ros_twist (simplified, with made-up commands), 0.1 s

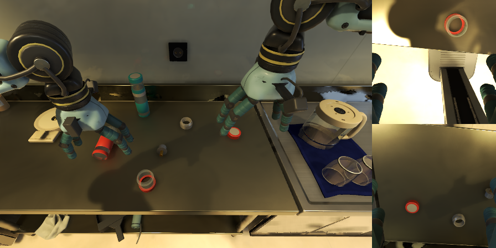R 372 -174 330, 0 0 -100, 0 100 0, 112, tips 19 -66 131, 19 66 131, -19 66 131, -19 -66 131. L 383 170 271, 0 0 -100, 0 -100 0, 108, tips 19 62 131, 19 -62 131, -19 -62 131, -19 62 131. Base. Camera 132 -8 588, 69 -6 -72, -9 -100 0

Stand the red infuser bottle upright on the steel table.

right_twist: {linear: {x: 0.005, y: -0.001, z: -0.002}, angular: {x: 0.00, y: 0.00, z: 0.00}}
right_gripper: {position: 0.112}
right_thumb: {thumb_x: 0.000, thumb_y: 0.000, thumb_z: 0.000}
right_index: {index_x: 0.000, index_y: 0.000, index_z: 0.000}
right_middle: {middle_x: 0.000, middle_y: 0.000, middle_z: 0.000}
right_ring: {ring_x: 0.000, ring_y: 0.000, ring_z: 0.000}
left_twist: {linear: {x: 0.189, y: 0.110, z: -0.134}, angular: {x: 0.00, y: 0.02, z: -0.03}}
left_gripper: {position: 0.088}
left_thumb: {thumb_x: 0.000, thumb_y: -0.033, thumb_z: 0.004}
left_index: {index_x: 0.000, index_y: 0.026, index_z: 0.004}
left_middle: {middle_x: 0.000, middle_y: 0.026, middle_z: 0.004}
left_ring: {ring_x: 0.000, ring_y: -0.031, ring_z: 0.004}
cmd_vel: {linear: {x: 0.000, y: 0.000}, angular: {z: 0.00}}
